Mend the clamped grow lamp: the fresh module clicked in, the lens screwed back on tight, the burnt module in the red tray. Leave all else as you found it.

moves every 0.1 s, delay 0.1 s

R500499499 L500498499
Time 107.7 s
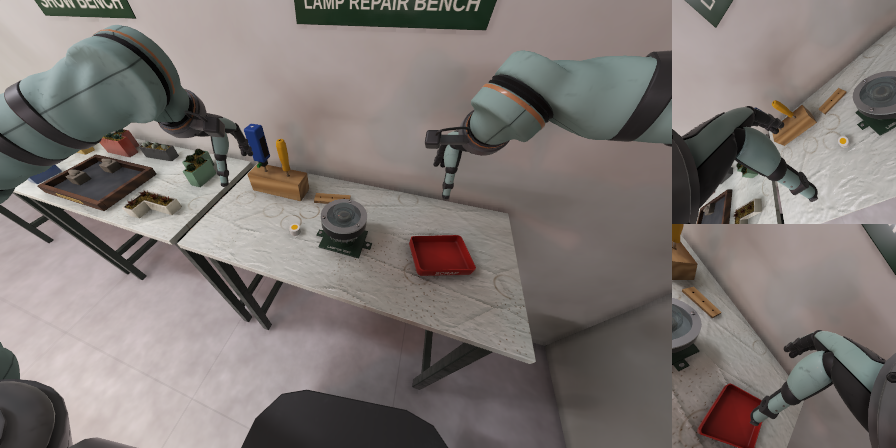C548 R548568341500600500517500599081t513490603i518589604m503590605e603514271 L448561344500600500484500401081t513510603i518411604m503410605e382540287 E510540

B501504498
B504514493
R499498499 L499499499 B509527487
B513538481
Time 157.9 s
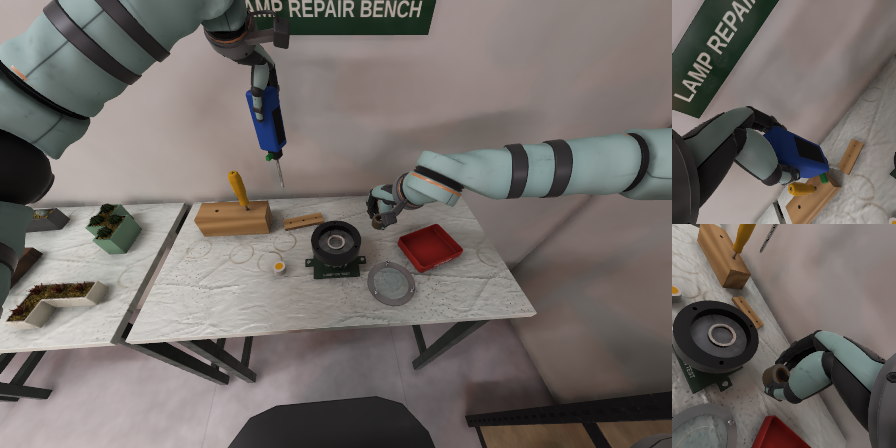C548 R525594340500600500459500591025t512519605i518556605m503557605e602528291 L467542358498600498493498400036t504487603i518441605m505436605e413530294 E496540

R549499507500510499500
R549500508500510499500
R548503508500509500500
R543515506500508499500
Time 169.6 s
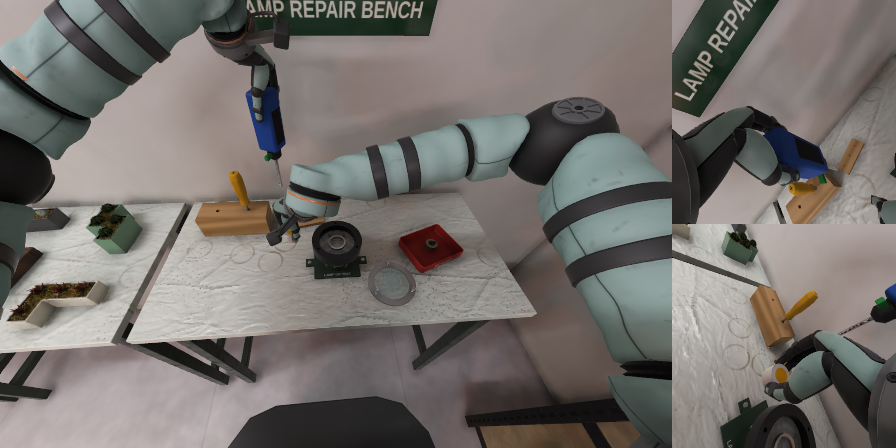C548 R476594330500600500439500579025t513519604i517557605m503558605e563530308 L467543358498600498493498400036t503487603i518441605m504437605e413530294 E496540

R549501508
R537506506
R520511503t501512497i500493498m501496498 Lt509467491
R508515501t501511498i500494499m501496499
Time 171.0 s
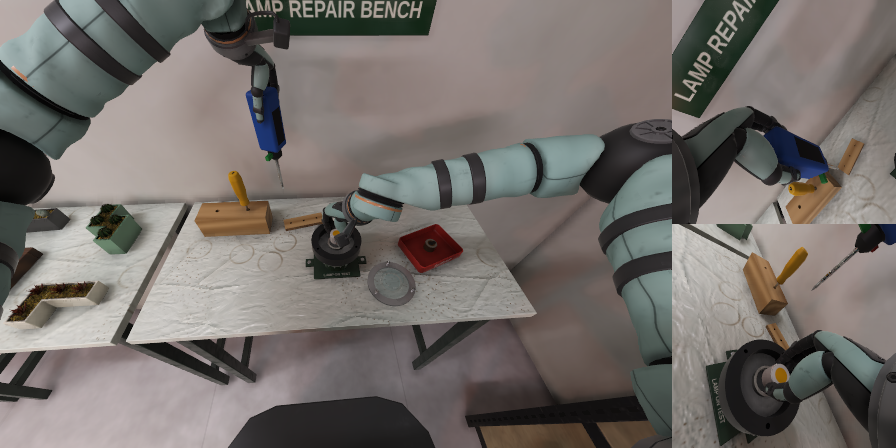C548 R498603335500600500439500579026t513519604i518557605m503558605e582534304 L467542358498600498493498400036t504488604i518441605m504437605e413530294 E496540

hold
hold
R500501497t501518495i500489497m500493498
R501503496t503528490i499482494m500490497
R501503497t503531488i499480493m501489496
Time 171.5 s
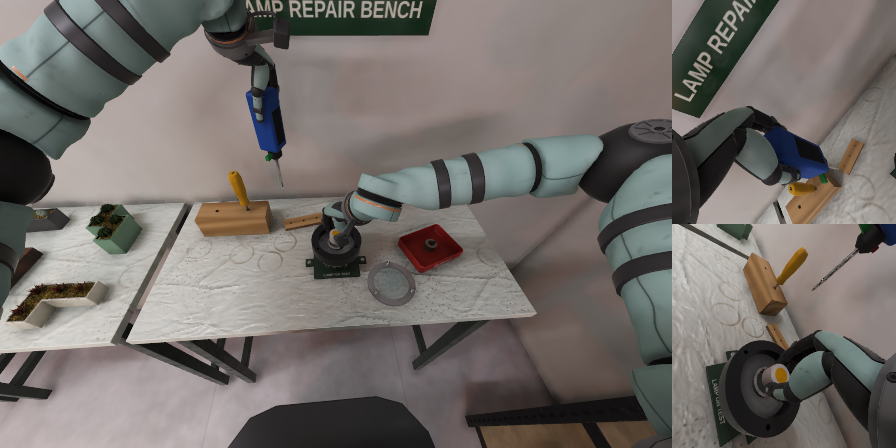C548 R498603335500600500439500579025t513519604i518557605m503558605e582534304 L467542358498600498493498400036t504488604i518441605m504437605e413530294 E496540

R500503499t503532487i499479492m501487495
R500504499
R500504498
R500505498t504533486i498478491m501486495 Lt507467491
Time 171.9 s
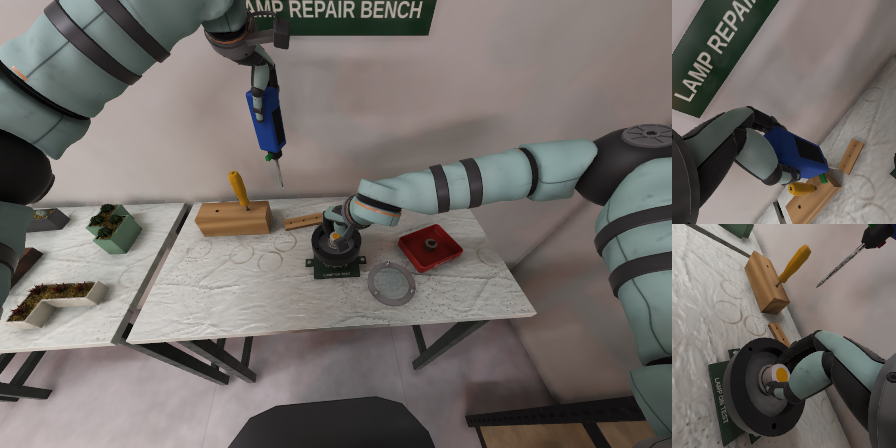C548 R498605334500600500439500579023t513521604i518556605m503557605e582536304 L467542358498600498494498400036t504488604i518441605m504437605e413530295 E496540

R500507499t505537483i498476490m501484494
R501509499t505540479i499473487m501483493
R502511499t505542478i500472487m501483493
R501511499t505542477
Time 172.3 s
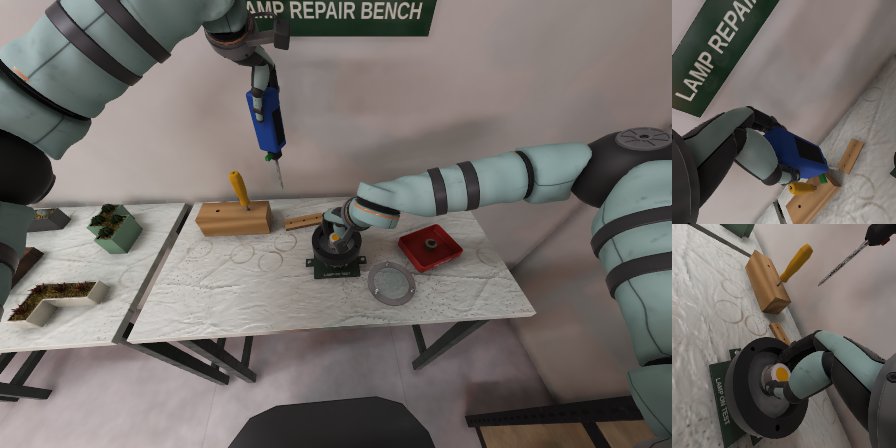C548 R498606335500600500439500579022t513521604i520554605m504557605e582537305 L467542358498600498493498400036t504488604i518441605m504437605e413530295 E496540

R501510499
hold
hold
R502510499
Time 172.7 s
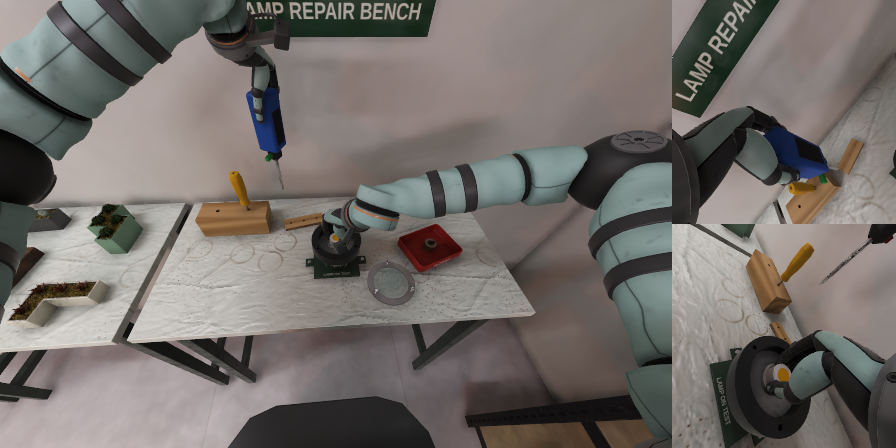C548 R498607335500600500439499579022t512521604i518554605m504557605e582538306 L467542359498600498493498400036t504488604i518441605m504437605e413530296 E496540

hold
hold
R502505499t505536483i499478490m500485495
R502501499t504530488i499482493m500488496
R502500499t503523492i500487495m501490497
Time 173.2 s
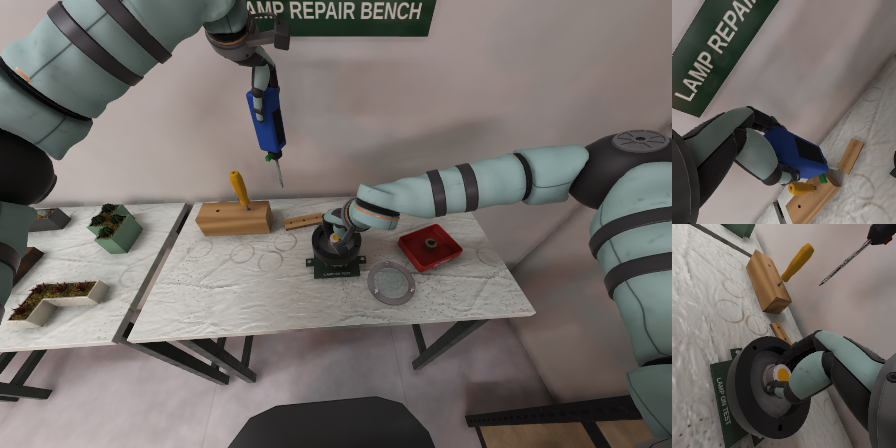C548 R498607335500600500439500579022t512521604i516555605m502557605e582538305 L467543359498600498493498400036t504488604i518441605m504437605e413530295 E496540

R503499500t503515496i502491498m502493498
R502498499t501510498i499495499m501495499
R501497499t500508498i499496499m500496499
R501496498t500507499i499497499
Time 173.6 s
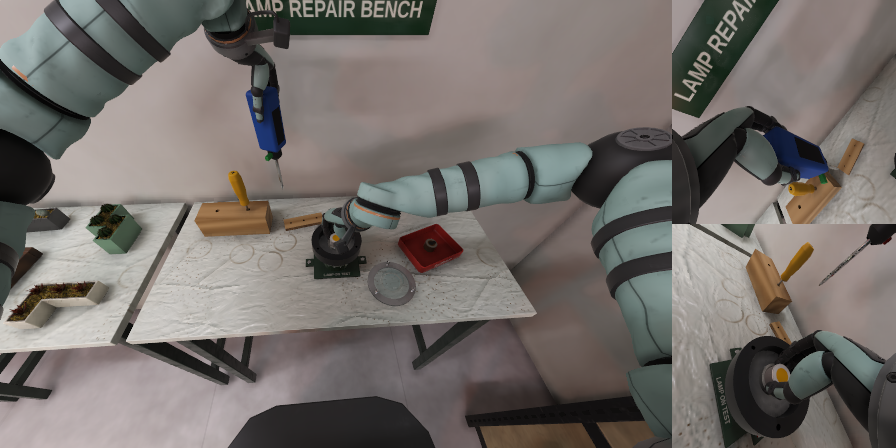C548 R498606334500600500439500579024t513520604i518556605m503558606e582537304 L467542358498600498493498400036t504487604i518441605m504437605e413530294 E496540

R501495498t500506499m500496499
Rt500505499i499497499m501496499
Rt500504499i499498499
Rm501496499
Rt499503500
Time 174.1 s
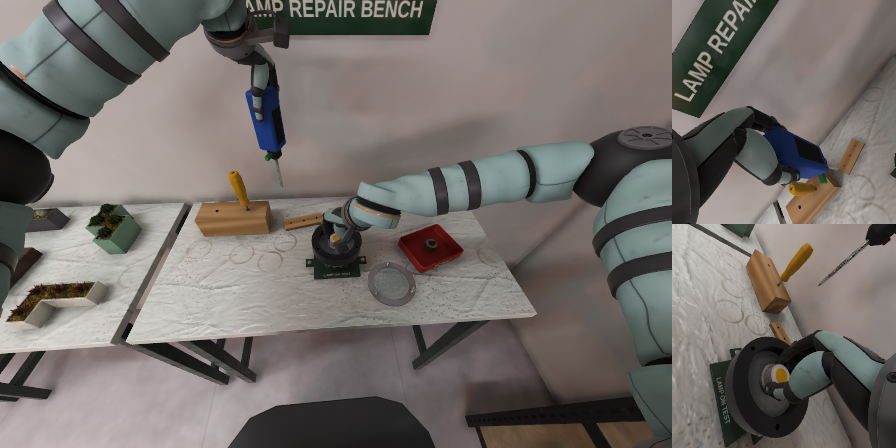C548 R498606334500600499439501579026t513519605i518557605m503559606e582536304 L467542358498600498494498400036t504487604i518441605m504437605e413530294 E496540

Rt499502500i500498500m500497499
R501497499t500501500i500499500m500499500
Rt500500499i500501500m500501500
Rt500499500
Rt500498500i500502500m500502500
Rt500497500i500502500m500503500
Rt500495500i500506500m500507499
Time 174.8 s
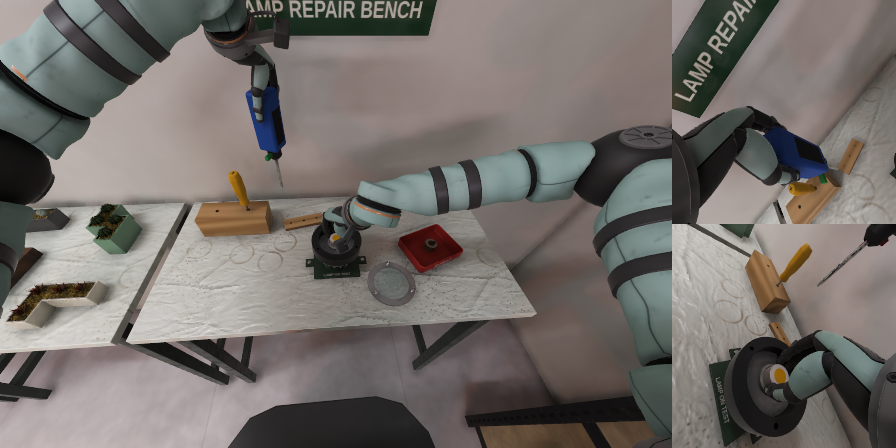C548 R498606334500600500439500579030t513518605i518559605m503561607e582536304 L467542358498600498493498400036t504487604i518441605m504437605e413530294 E496540

Rt500494500i500508500m500507499
hold
hold
hold
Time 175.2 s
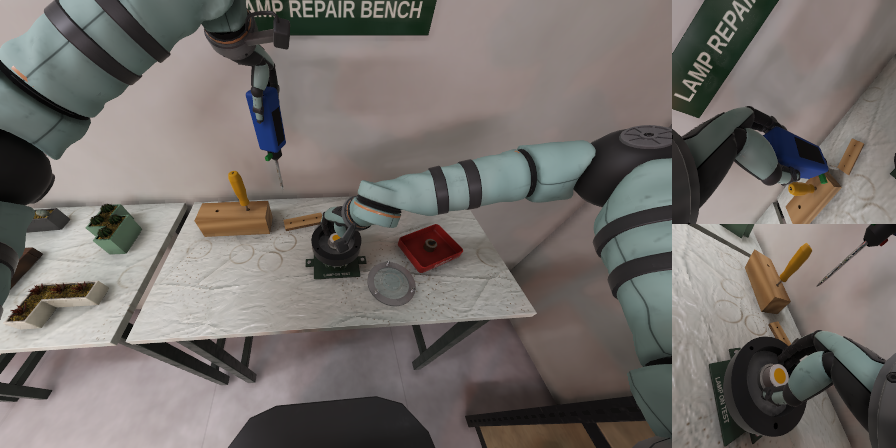C548 R498606334500600500439500579042t513512605i518566605m503567606e582536304 L467542358498600498493498400036t504487604i518441605m504437605e413530294 E496540

hold
R500497498t500498500i499501500m500501500
R500492498
R500485499i500502500
R502478498t500493500i500507500m500506500
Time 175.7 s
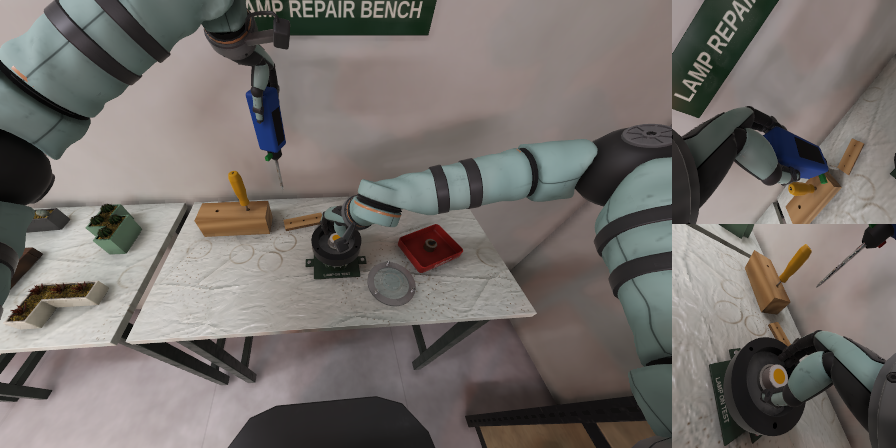C548 R498604334500600500439500579045t513510605i518568605m503569606e582535304 L467542358498600498493498400036t504487604i518441605m504437605e413530294 E496540

R506475496t500491500i500509500m500509500
R519480491
R533487485
R541493481
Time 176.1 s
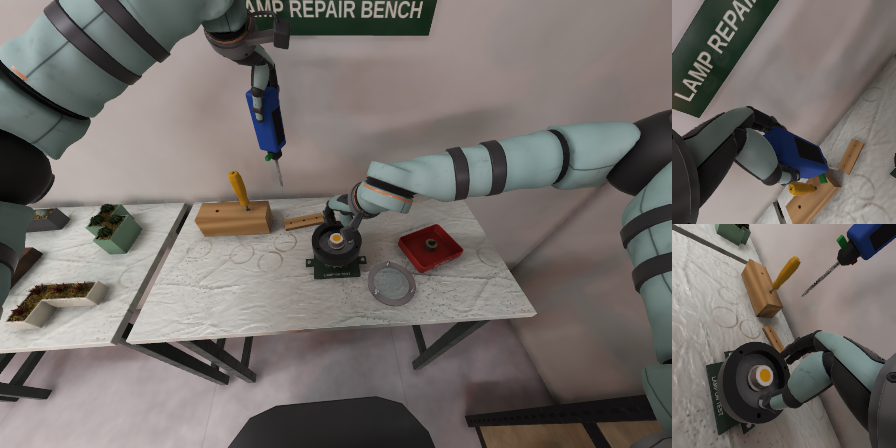C548 R504595332500600500439500579062t513502605i518577605m503577606e591528299 L467542358498600498493498400036t504487604i518441605m504437605e413530294 E496540

R545498479500500500500
R545503479
R543509480
R535522484
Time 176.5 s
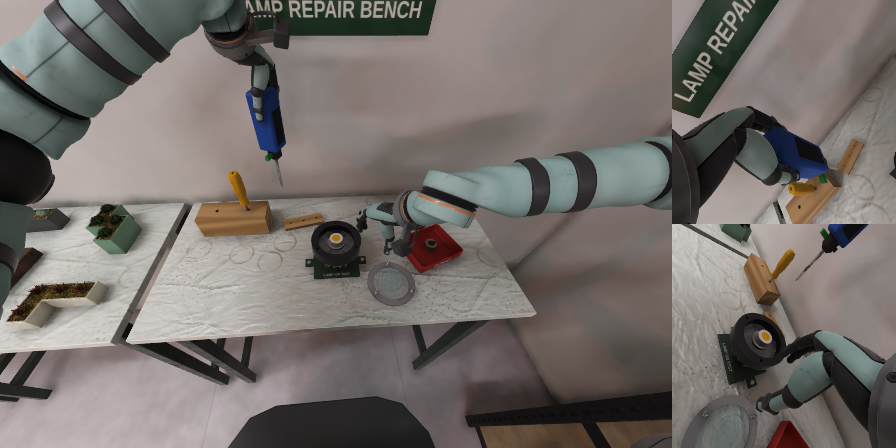C548 R521595324499600500439499579064t513501605i518577605m503578606e604528289 L467542358498600498493498400036t504487604i518441605m504437605e413530294 E496540

R525535488
R513541493
R504541497
R500531498
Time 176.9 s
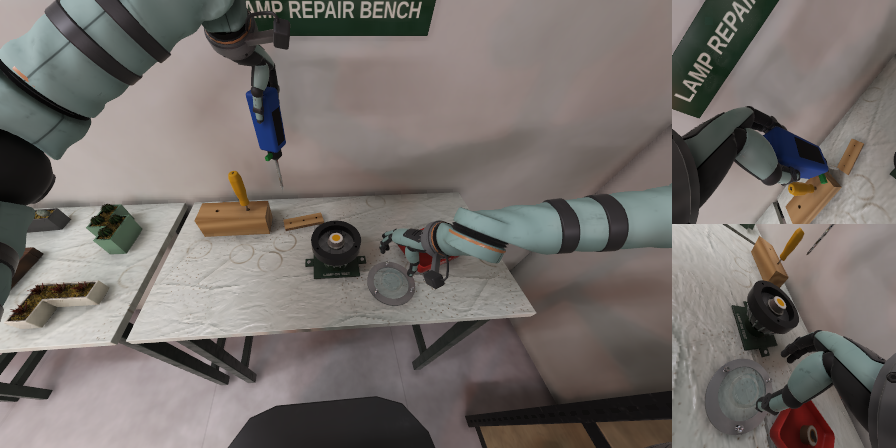C548 R533609320500600500439500579064t513501605i518577605m503578606e613535283 L467542358498600498493498400036t504487604i518441605m504437605e413530295 E496540

R500519498
R499508498
hold
hold
